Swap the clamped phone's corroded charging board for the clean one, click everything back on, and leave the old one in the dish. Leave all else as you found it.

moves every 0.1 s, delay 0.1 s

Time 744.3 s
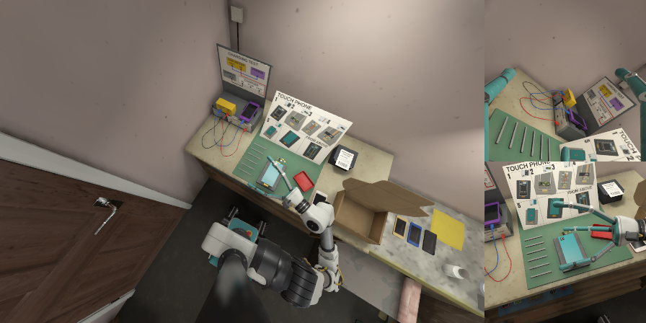C569 R525674310433507574569468565175t500404700i583548700m417548700e602727196

R498499500
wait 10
R497498500
R496498500499499500500
R494497500497498501500e507495506
R492496500495496502500e512492510
R490496500494495502500e515489513
R488495500493495503500e517487517
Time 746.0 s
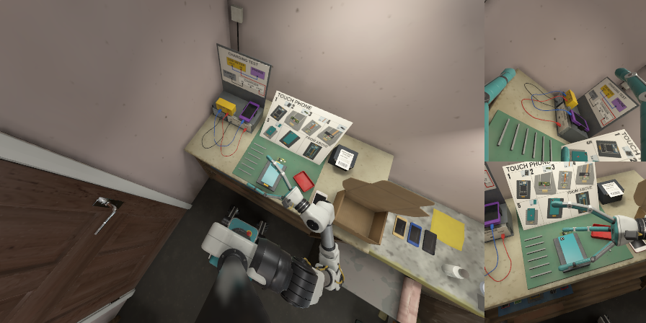C569 R524673310431508572567471568175t500404700i583548700m417548700e605725200

R487496500491495503500e519485519
R486496501489495503500e522481523
R487496501487494502500e524477525
R487497500485494502500e526473526
R488498500484495501500e527469526
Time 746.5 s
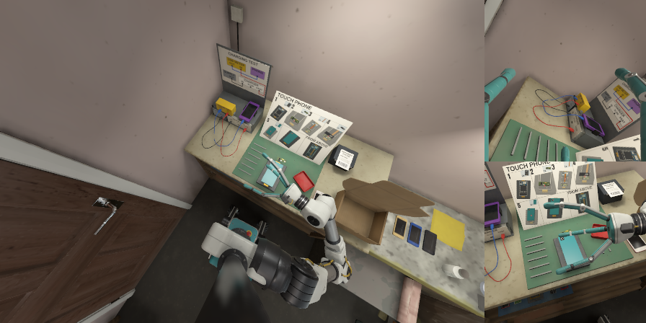C569 R519673310426515565563483576175t500404700i583548700m417548700e614717210

R490499500482497501500e528466525
R493500501481498500500e528462524
R496501500480500500500e527458521
R499501501479502499500e527455519
R503502502478504498500e526452517
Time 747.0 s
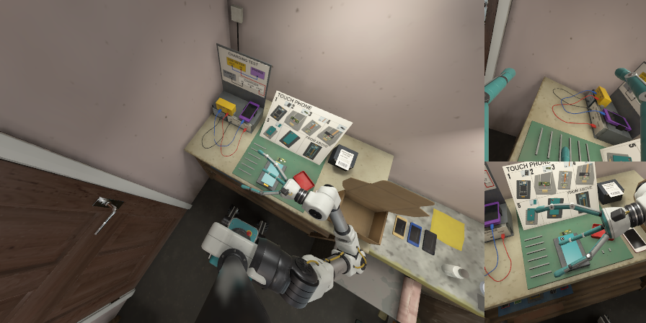C569 R516674310423530557560504580175t500404700i583548700m417548700e625702221

R507501502478506498500e524450514
R511501502478508498500e522449509
R515500503478511498500e520449505
R518499503479513498500e517449501
R520497503479515498500e516450498
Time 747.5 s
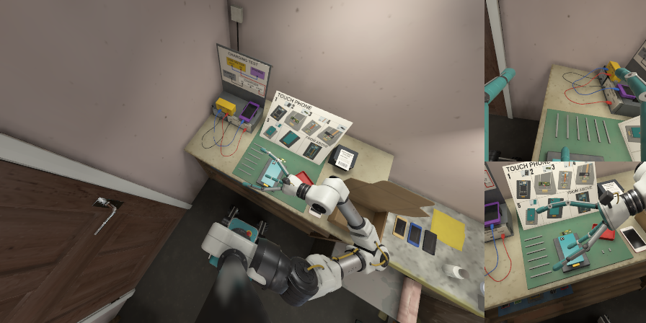C569 R521676310430549552568526568175t500404700i583548700m417548700e633682226

R522496503481517499500e513452494
R524494504482518500500e511454490
R525493503484518500500e509457487
R525491502485518500500e507461487
R524491502487518501500e505465485
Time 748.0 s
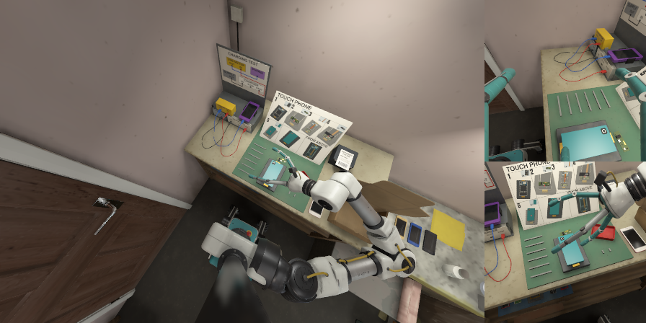C569 R531676312443563553582540542175t500404700i583548700m417548700e637663225

R523490501488518501500e505469484
R522490501490517502500e503473483
R520490500492515502500e501477484
R517490500493513502500e501481485
R514491499494511501500e501484487
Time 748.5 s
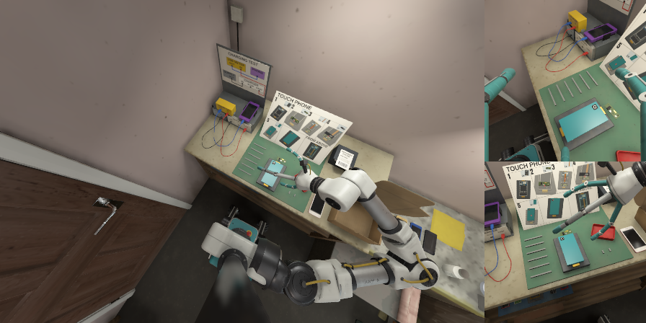C569 R542673313453570555587546515175t500404700i583548700m417548700e638652220

R511492499496509501500e500487488
R507494499497507501500
R504496500498505501500
hold
R500499500
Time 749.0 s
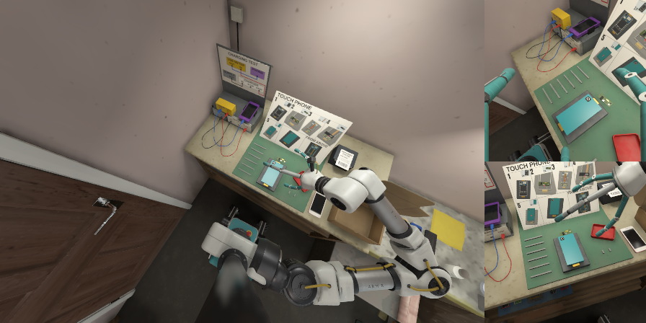C569 R546670313458572556587548503175t500404700i583548700m417548700e638648218

hold
hold
hold
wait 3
R496498499
hold
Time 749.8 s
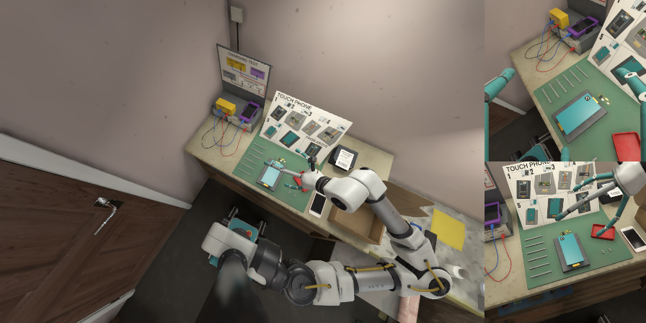C569 R546670313459572556587548502175t500404700i583548700m417548700e638648218

hold
hold
hold
R498505503494506502500t500504500i496498500m504498500
R499512507487514505500t500510500i491495500m509495500
R499523513478524509500t500512500i490494500m510494500
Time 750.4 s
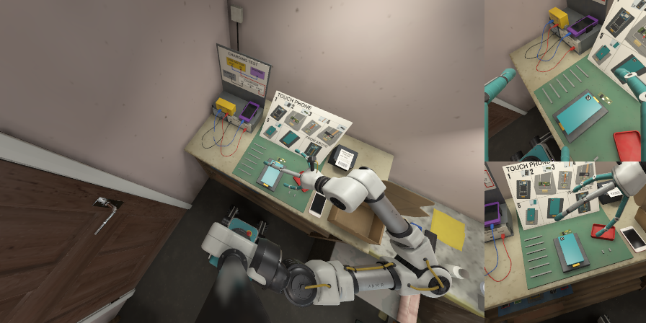C569 R546672314460574554586550496169t500409700i579545700m421545700e638648221

R499530517472532511500t500511500i491494500m509494500
R499536519468539512500t500511500i490494500m509495500e492492544
R499538520467542511500t500511500i490495500m510495500
R499539521468545508500t500511500i490495500m510495500
R499539521469547506500t500511500i490495500m510494500
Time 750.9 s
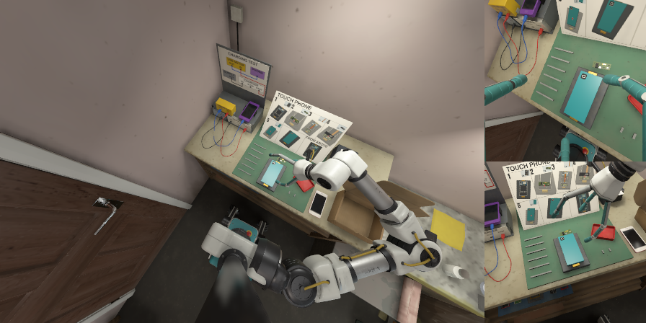C569 R547687320471588537560547435132t500428700i563536700m437537700e634645239

R499540521471548503500t500511500i490494500m509494500
R499540521473549501500t500511500i490494500m510494500
R499540521474550499500t500511500i490494500m510494500
R499540521476551497500t500501500i499499500m501499500e474499547
R500542521478551495500t500514499i483490499m517490499e472499545
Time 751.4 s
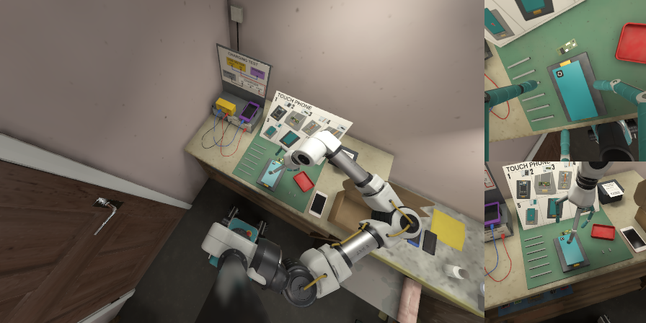C569 R548704327486598514501514401100t500444700i549528700m451528700e625644260

R500542519480549492500t500502500i498499500m502499500e472503542
R499539515485539493500t500504500i498499500m503499500e477507533
R499534510490527494500t500498500i504502500m497502500e483511524
R499522505495515496500t500500499i501501500m499501500
Rt500500499
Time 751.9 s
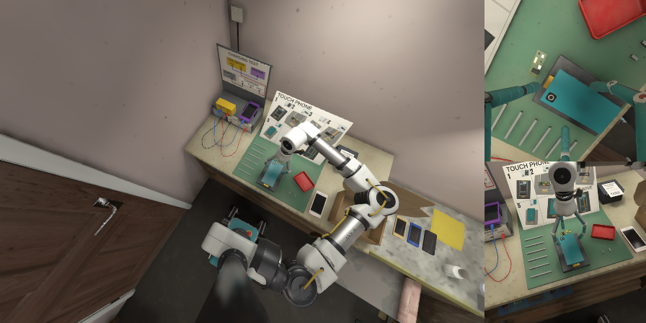C569 R550719331498600497452496412090t500448699i544526700m456526700e616646273

R499503500t500499500
hold
Rt500500501
hold
R499500499
R499503499
R499505499
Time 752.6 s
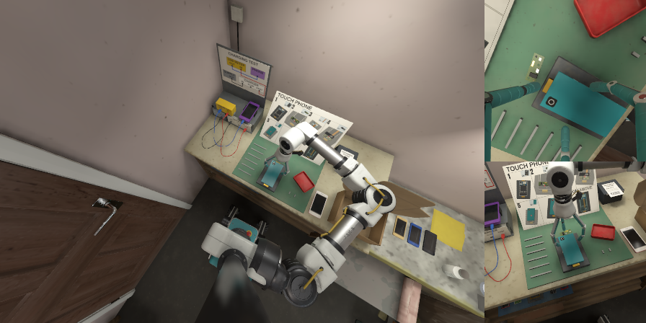C569 R550720331498600497450496413091t500448700i545526700m455526700e616646273

R498506499
R498506500501500500500
R498507500
R499507500
R499507500
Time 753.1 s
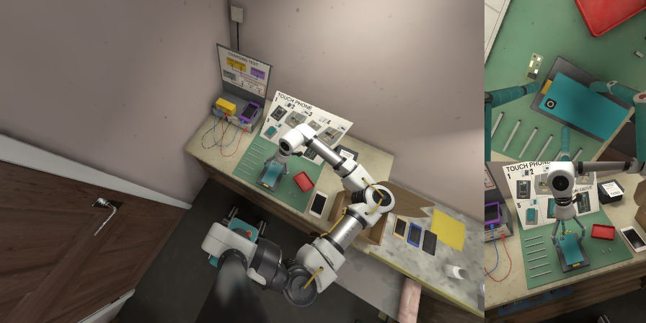C569 R550723331498600497450497413091t500448700i545526700m455526700e616648273

R499506499
R499506499
R499507499
R499506499
R498504500
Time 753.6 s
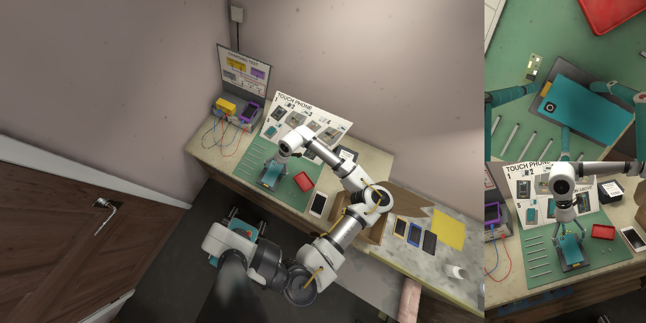C569 R550726331498600497451497413091t500448700i545526700m455526700e616649273

hold
R498500500
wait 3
Rt500501500i499499500m501499500
Rt500507500i494496500m506497500
Rt500508497i495497498m505497498
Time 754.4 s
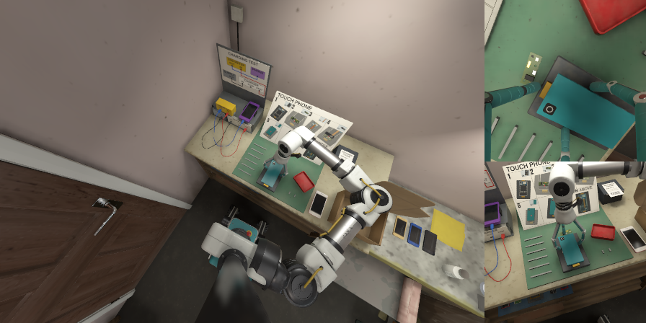C569 R550727331498600497451497413090t500448700i544526700m455526700e616650273

Rt500511498i486492498m514492498
Rt500521497i470483494m530483494
Rt500533494i455474487m545474487
Rt500530493i454475486m545475486
Rt500524495i460483490m539483490
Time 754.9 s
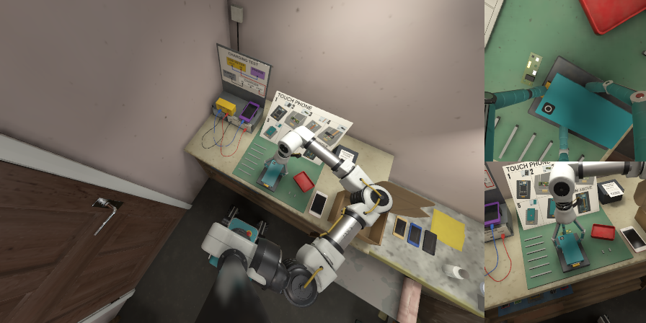C569 R550727332499600498450498413070t500462698i540516699m460516699e616650273

Rt500512498i470499495m530499495
Rt500500501i480507498m521508498
Rt500498501i481507499m519508499
Rt500498501i483505499m517506499
Rt500501500i481500498m518499498
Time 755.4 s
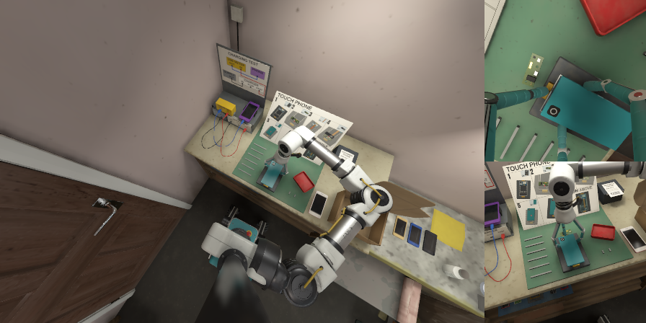C569 R550727331499600498450498413073t500461698i541519699m460520699e616650273

R499499499t500511498i471493495m528493495
R499498499t500510498i473494495m526493495
R499496499t500508499i475495496m524495496
R498494498t500505499i477497496m523497496
R498492498t500504500i478497497m522498497
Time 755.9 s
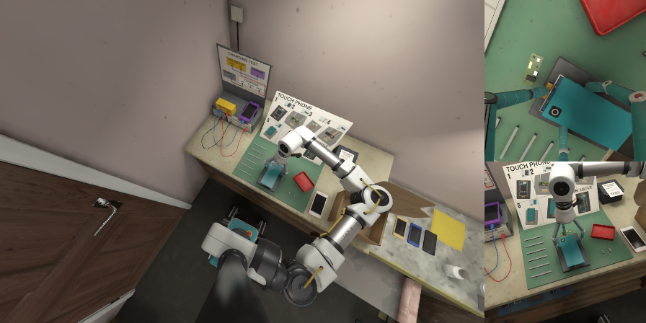C569 R550727331498600498451497413072t500462698i540520700m460519699e616649273

R499492500t500501500i481493497m519493497
R499491501501500500500i482493497m518493497
R497487502m518494497
hold
Rt500499500i482496498m517497498
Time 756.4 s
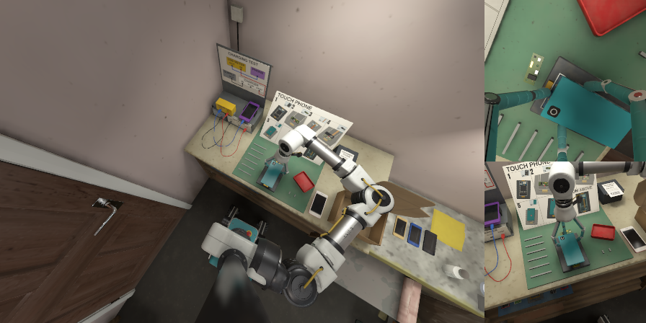C569 R550723332498600498451498413068t500466698i541517699m459517699e616648273

R498497500
Rt500493498i495504496m505504496
R499499499i494505496m506504496
R498499500i493505495m508505496
R496495501t500498500i491503497m509503497
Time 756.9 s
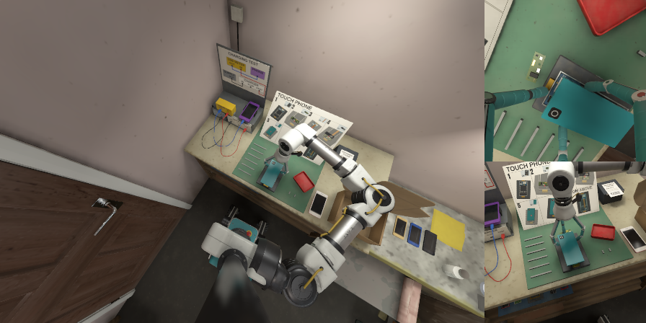C569 R549722332498600498451498413075t500460696i541521696m459521696e616647273

R492491502i490501498m510501498
R483492507i489499498m511499498
R473498511i488498499m512498499
R465504515i487497499m513497499
R461507516500500499500i486497499m515497499
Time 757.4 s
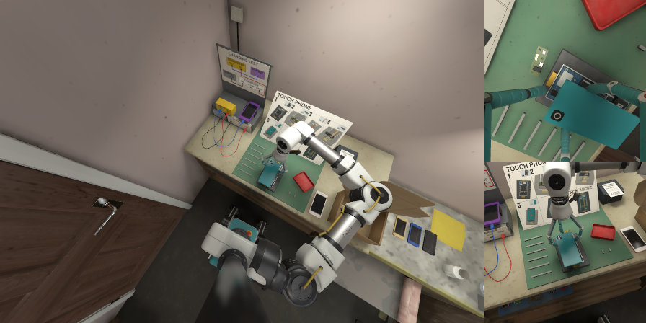C569 R544721334498600498451498413077t500459696i541524695m459523695e611647279

R460508516i485496499m516496499
R460508516501501499500i484496499m516496499
R461508516i483495499m517496499
R461508516i482495498m518496498
R461508516i481495498m519496498
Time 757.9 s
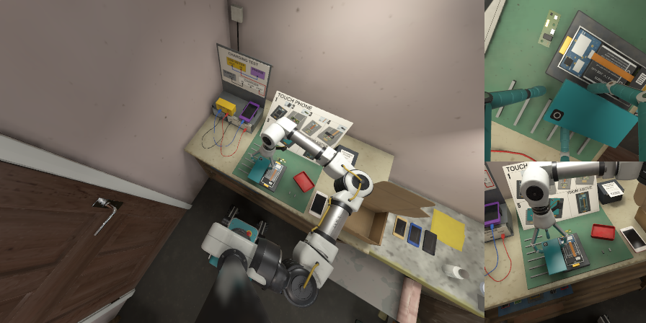C569 R529724341499600499450498413076t500459696i541522696m460522696e599649289

R463509515i480496498m520495498
R469511512i479496498m521495498
R478512509i478496497m522495497
R487509505i477495497
R494504502501500500500i476495496m523495496
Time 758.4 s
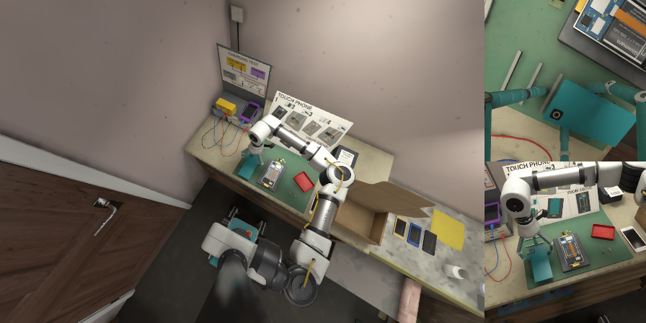C569 R517729346499600499450499414075t500459696i541521697m460521697e589651295

Ri475495496m524495496
Ri475495496m525495495
Ri474495496m526495495
Ri473495495m527495495
Ri472495495m527495495
R498500500i471495495m528495494
R498502500499500501500i470494494m529495494
